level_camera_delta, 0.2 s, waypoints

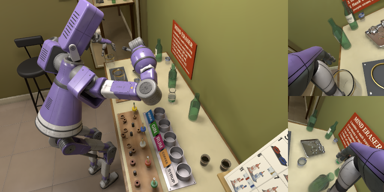R -23 686 997, 0 100 1, 44 -1 90, 96, tips 15 -12 123, 21 106 124, 4 107 125, -13 107 122. L -322 815 1390, 0 100 0, -76 0 -65, 96, tips 15 12 123, 21 -106 124, 4 -106 125, -13 -107 122. Base. Camera 956, -3 69 73, 100 4 0

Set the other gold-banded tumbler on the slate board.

R502500498500500500500t500500501i500500500m500500500r500500500 L498502501500500500500 B500500500
